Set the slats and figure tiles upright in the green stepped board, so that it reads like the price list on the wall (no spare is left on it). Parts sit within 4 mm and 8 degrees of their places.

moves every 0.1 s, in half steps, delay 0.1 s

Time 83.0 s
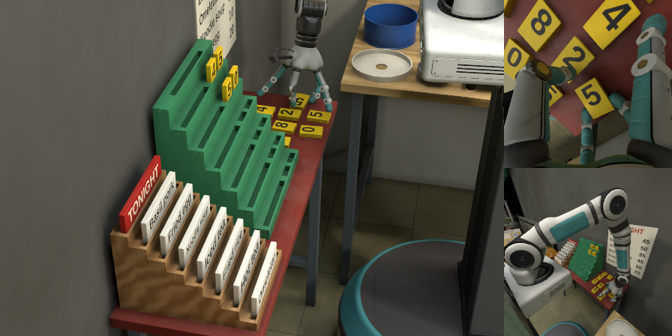C535 R522792742488596473538529588069t500459646i602467639m527534646r473534646l401468639e554635737

Rt500482501i509497493m507514500r492514500l489496492
R500498494t500488500m508513500r492514500
R500494492m507512500r493512500l495498496
R500482492499496501500i504499496m506510500r493511500l497499497
R503470492499488501500i503499497m503505500r495507500
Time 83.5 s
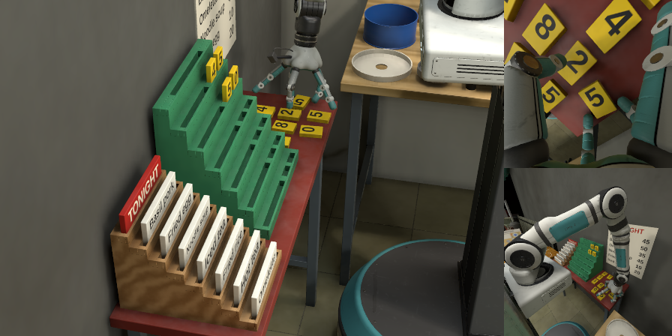C535 R521791741488596474537529588103t500441646i610464632m535549646r465548646l389464631e553635736

R511464488497470500500m499498500r500500501
R515466484493454498500r502496500
R521476481492446497500m498496500r503495500
R522484483490444495500r502497500
R524490481490444495500
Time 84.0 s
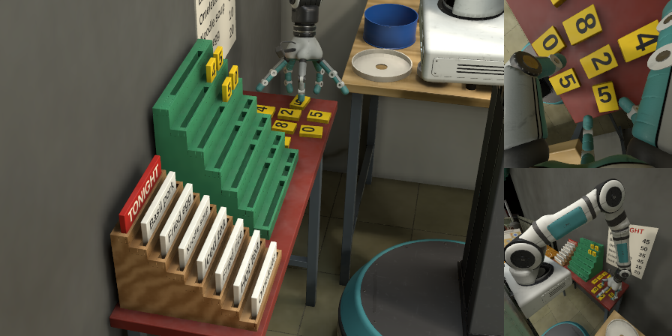C535 R525783737500594466504534594103t500441646i612464629m535548646r465549646l388463629e554629734

R524494481490444495500
R522494480492446494500
R522496480492446494500
R522496480492446494500
R524496481490444492500
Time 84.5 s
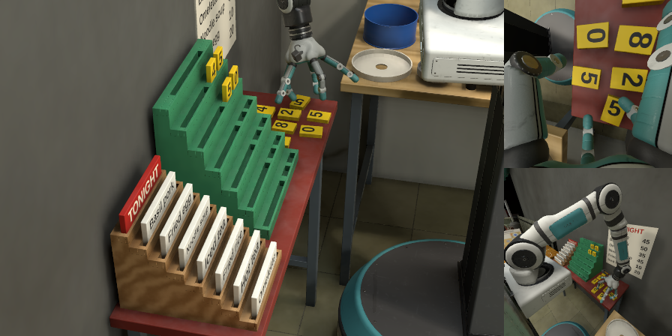C535 R532782732522591464459542581102t500441646i612464629m535548646r465548646l388463629e551631730

R524496481490444492500
R521498481490446492500
R519500483490446492500
R519500485490448492500
R515502489492454494500
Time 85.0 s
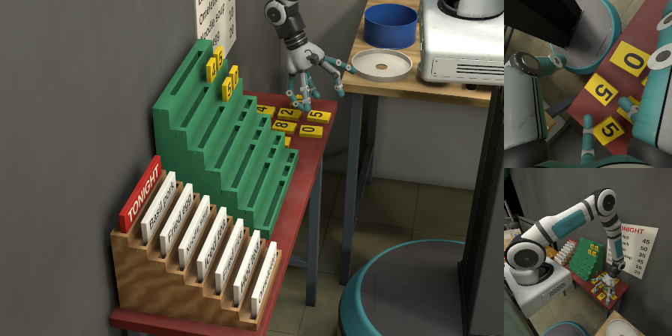C535 R538781727545586474428552547102t500441646i612464629m535548646r465548646l388463629e545634724

R512504492495462494500
R506504495496472496500
R503502497497482497500
hold
R503500500500498500500
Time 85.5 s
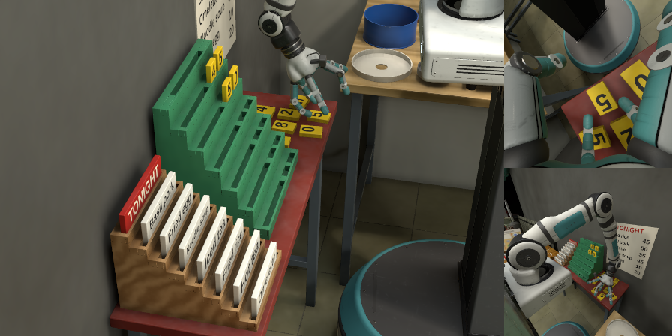C535 R540782726554583484421556523102t500441646i612464629m535548646r465548646l388463629e541636719

hold
hold
R499508501t500502500m499498500r501498500
R496518501t500505500m497496500r503496500
R496524501501500501500t500508500m495493500r505493500
R496524501t500510500m493491500r506491500
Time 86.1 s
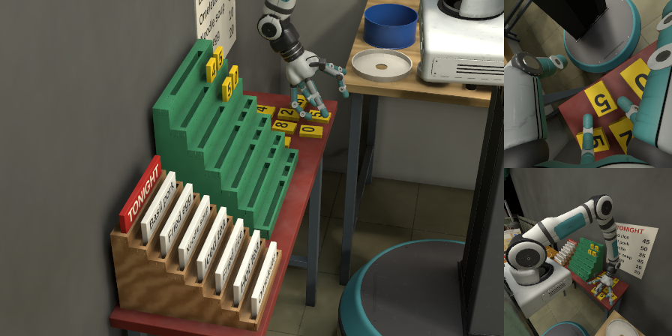C535 R539785726554583484421556523097t500444646i612464629m533546646r467546646l388463629e540638719

R499520501t500511500m493490500r507490500
R499514501m496494500r504494500
R500508500t500501500i499500501m499499500r501499500l501500501
R500504500t500499500i498500502m500501500r500501500
Rt500499500r500501500l502501502
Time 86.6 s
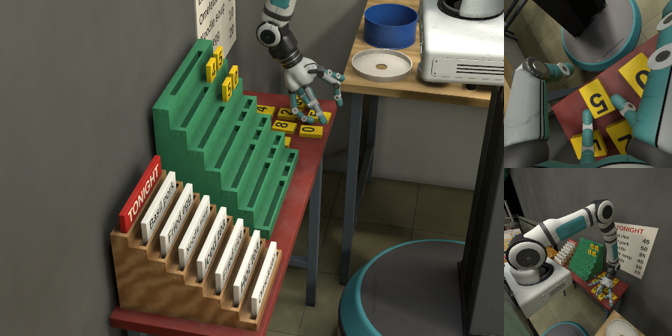C535 R538790726554583485420556523075t500455647i612464630m527537646r472537647l388463629e538643720

Rt500502500i498501502m499499500r501499500l502501502
Ri499500500l502501502
hold
R503496500i499500500m499500500r501500500
R503494500
R503494500
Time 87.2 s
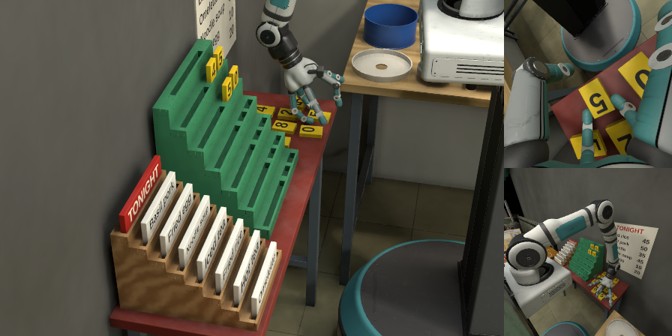C535 R538790727554583485420556523074t500456647i610464631m527536646r473536646l390464632e538643720

R504492499
hold
R503494500
hold
hold
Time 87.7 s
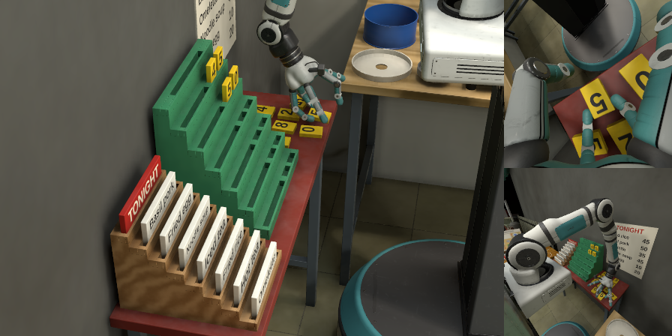C535 R539788726554583485420556523074t500456647i609464632m527536646r473536647l390464632e539641720

hold
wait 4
Rt500501500i500500501m498499500r502499500
Rt500503499i499501502m497498499r503498499l504501503
R501492499t500503499i496502504m497497499r503497499l506502504
R502482496500500503500t500504499m497497499r503497499l506502505
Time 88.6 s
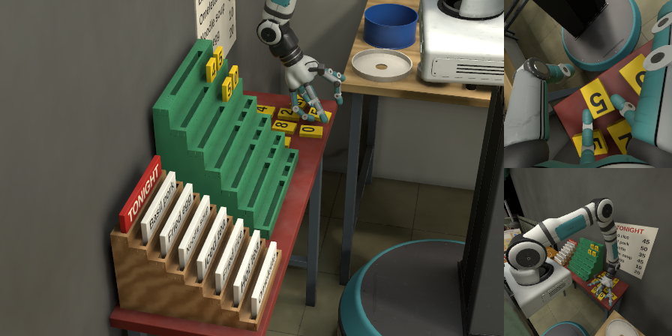C535 R539788726554583485420556523071t500458646i609464632m527536646r473536646l392465633e539641720

R495468486498500515500l505502504
R486454472497502527500i497501503m497498500r503498500l504501503
R475446458497504532500i496501503l506502504
R467444446497504535500i497501502
R462442437498504537500i499500500
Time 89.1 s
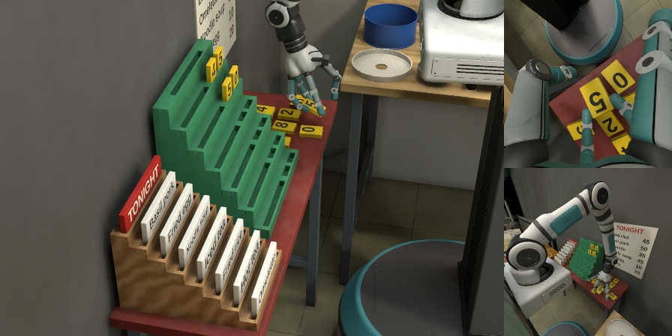C535 R534778719536592483411539524067t500461645i603467638m526534646r473534646l400468639e544628716

R459442434498504537500i503499498
R457440431498504537500
R453440430501504537500
R451438428504504537500
R453438430508504536500
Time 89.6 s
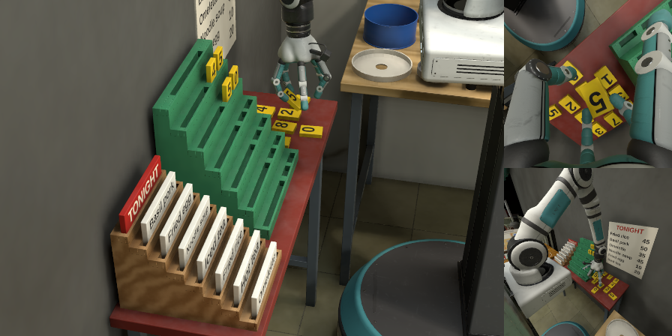C535 R520762701503599483404507527067t500461645i603466638m526533646r473533646l402468640e555608702

R455438433512502535500
R458442436514500533500
R460450441517500533500
R461458449518500532500
R463470456518500529500
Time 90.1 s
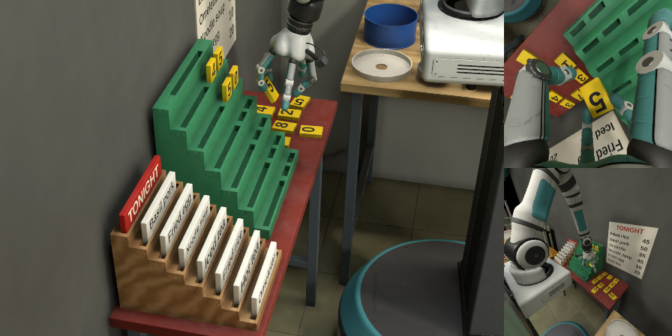C535 R508748684471596497407473526067t500461645i604466637m526533646r473533646l402468640e567596686

R464480463516500526500
R470492470513500523500
R477500480512500519500
R485504489509500513500
R490504495505500509500
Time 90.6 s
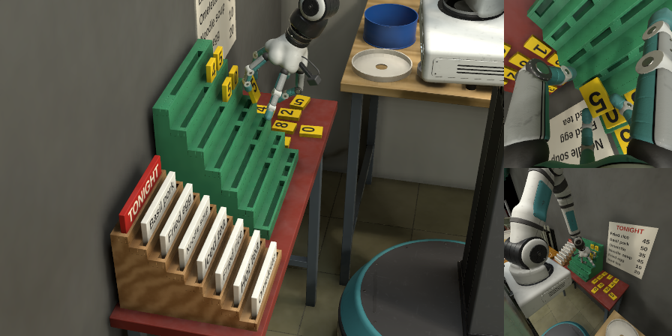C535 R499746676452587510415451521067t500461645i604466637m526533646r473533646l402468640e567596676

R497502500503500506500
hold
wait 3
R503498503
hold
hold
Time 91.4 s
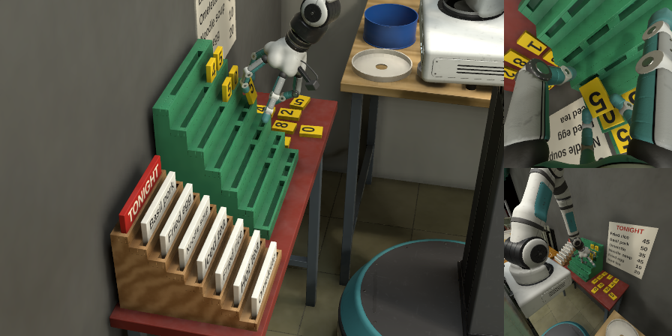C535 R498746676450586512417448520067t500461645i604466637m526533646r473533646l402468640e566597675

hold
R497506506501502504500
R491514505504502507500
R493516504503500506500
R496512501
R496506504
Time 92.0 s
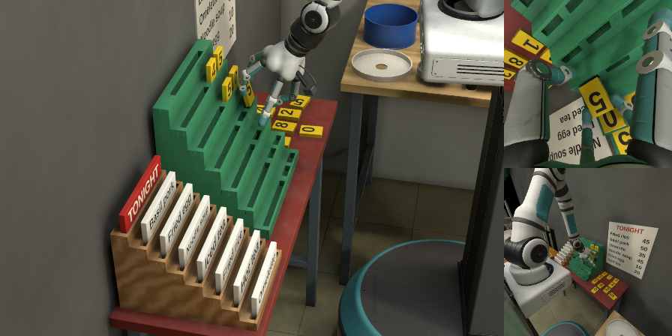C535 R496749676447584514419445520067t500461645i604466637m526533646r473533646l402468640e562600674

R491502505
hold
R501504501
R513506499
R520508498
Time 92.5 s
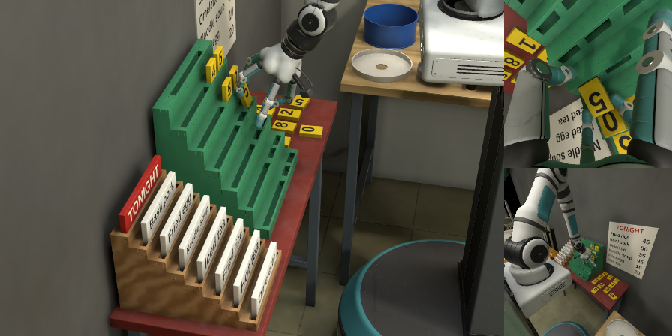C535 R494750677447583513419445520067t500461645i604466637m526533646r473533646l402468640e560601674

R519510497
R513512499
R508510500
R506506500
hold
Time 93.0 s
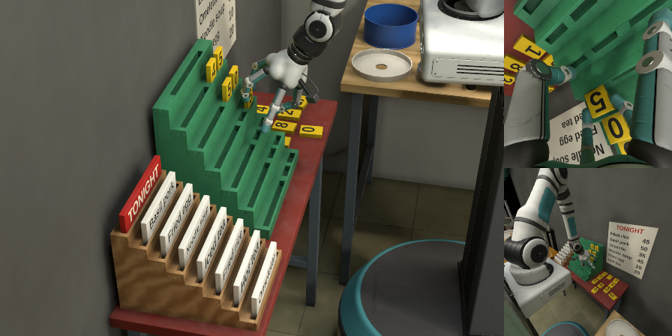C535 R498753676447583514419445520067t500461645i604466637m526533646r473533646l402468640e559603673

hold
hold
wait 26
Rt500502500m496498499r504498499
hold
hold
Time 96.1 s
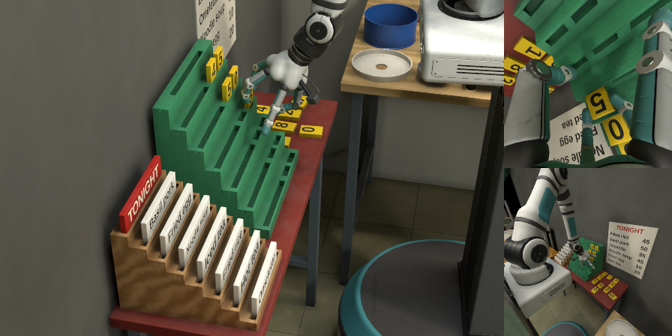C535 R498754676447583513419445520065t500462645i604466637m526533646r474533646l402468640e558603673

R511498501t500495501i507498494m499502500r501502500l488496491
R523498498t500491501m501506500r499506500
R530498494t500488501i507498494m504510500r496509500l489496491
R533496495t500488500i506498494m506512500r494512500l493498494
R534494496499500499500t500488500i504499496m507510500r493510500
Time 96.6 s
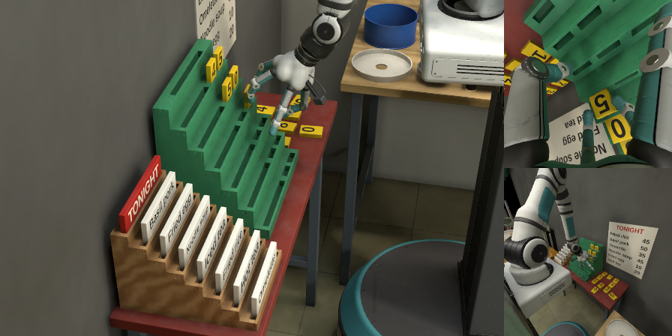C535 R502754675447584513419445520080t500453646i609465632m528539646r472539646l391464632e559602672

R531494502496498498500t500490500i503499497
R525502518493492495500i502499498m503503500r497503500
R518508538490490492500
R516510553491490490500i504499496
R514510560491490490500
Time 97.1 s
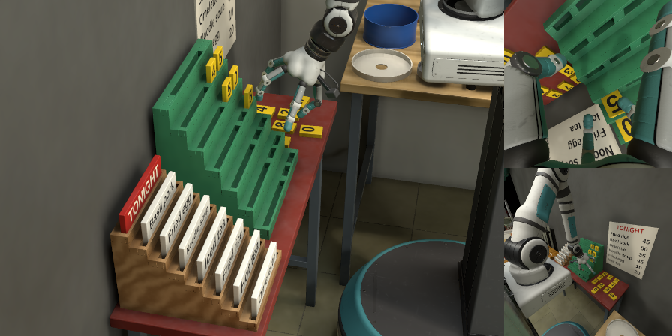C535 R509755681451587505415451518101t500441646i610464632m534547646r466547646l388464629e561600679

R511508568492492491500
R506508575495494491500
R496510588499498487500
R484512595505500482500
R468512593511504476500
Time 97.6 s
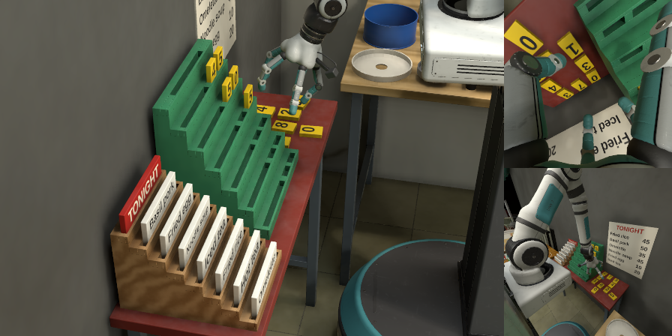C535 R510758700459591500410460516101t500441646i611464631m534547646r466547646l388464629e560601693

R455516587514508471500
R444522575517510468500
R437530565517510468500
R434546552520510471500
R438564529524508476500
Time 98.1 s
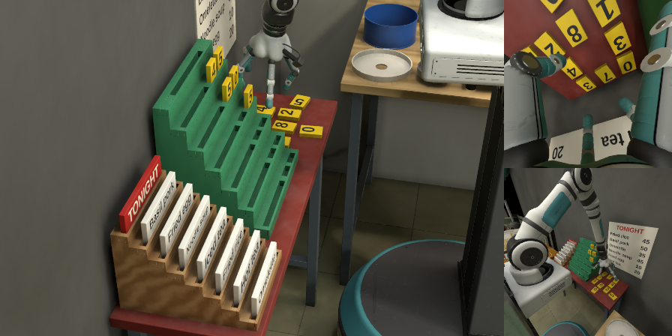C535 R497765721486598514403483519101t500441646i611464631m534548646r466547646l388464629e552611700

R451568509523504484500
R465560497522504494500
R479544492517502498500
R488528492511500501500
R496514496506500500500
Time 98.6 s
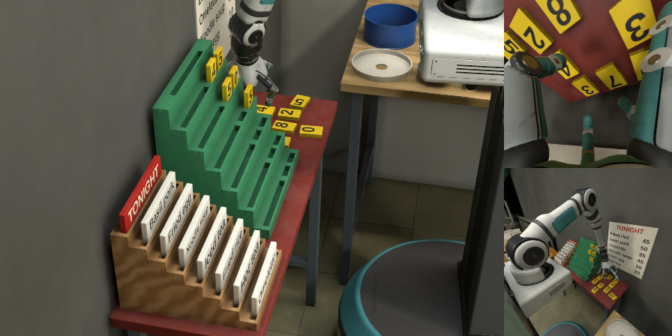C535 R487780723497595532403490521101t500441646i611464631m534548646r466547646l388464629e537630696

hold
hold
hold
R500512497
R500526494
R500528494
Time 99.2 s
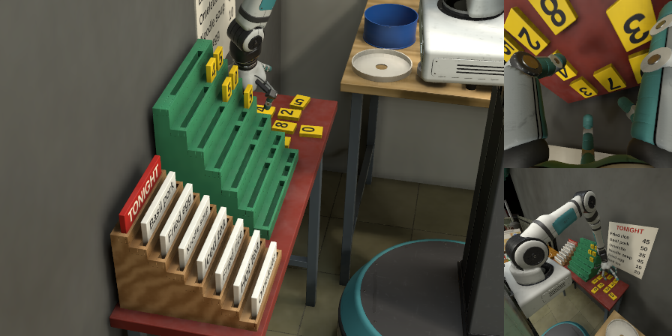C535 R486783723497594534403490521101t500441646i611464631m534548646r466547646l388464629e535633695

R503522500
R504512510
R507504520
R508500533
R512498546
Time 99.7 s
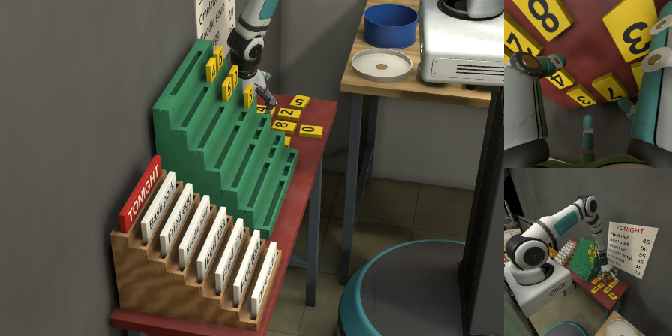C535 R487788724497594534403490521101t500441646i611464631m534548646r466547646l388464629e533637696

R513498553
R513498553
R513498547
R511498539
R509498527
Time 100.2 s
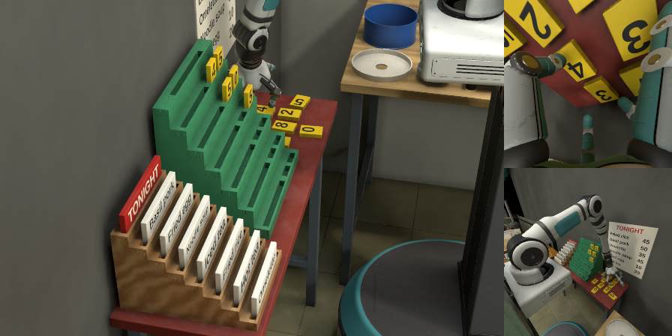C535 R490788737497594533403490521101t500441646i611464631m534548646r466547646l388464629e535637704

R505498517
R503494506
R502488496
R502480490499500499500
R505478487493500495500
